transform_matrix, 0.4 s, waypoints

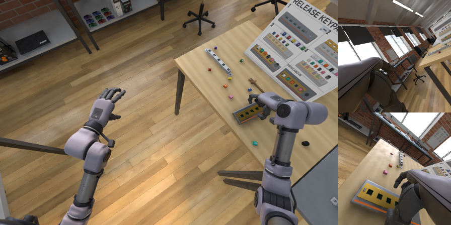R 556 -332 46, 0 0 -100, 89 45 0, 35, tips 15 12 113, 24 80 114, 5 44 70, -11 41 63, -27 38 58. L 428 271 108, 63 -10 -77, -77 5 -63, 96, tips 15 12 123, 26 -105 124, 5 -106 125, -16 -106 122, -40 -102 103. Base. Camera 215 11 683, 36 7 -93, 20 -98 0
right matrix: -0.454 0.891 -0.001 0.556 0.891 0.454 0.002 -0.332 0.003 0.000 -1.000 0.046; gripper: 0.035; thumb: 0.015 0.012 0.113; index: 0.024 0.080 0.114; middle: 0.005 0.044 0.070; ring: -0.011 0.041 0.063; little: -0.027 0.038 0.058
left matrix: -0.097 -0.774 0.626 0.428 -0.994 0.045 -0.098 0.271 0.048 -0.632 -0.774 0.108; gripper: 0.096; thumb: 0.015 0.012 0.123; index: 0.026 -0.105 0.124; middle: 0.005 -0.106 0.125; ring: -0.016 -0.106 0.122; little: -0.040 -0.102 0.103
base: 0.000 0.000 0.000

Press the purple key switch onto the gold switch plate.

right matrix: -0.455 0.891 -0.002 0.558 0.891 0.455 0.003 -0.332 0.004 0.000 -1.000 0.050; thumb: 0.015 0.013 0.111; index: 0.024 0.080 0.113; middle: 0.005 0.044 0.074; ring: -0.012 0.040 0.066; little: -0.027 0.037 0.060
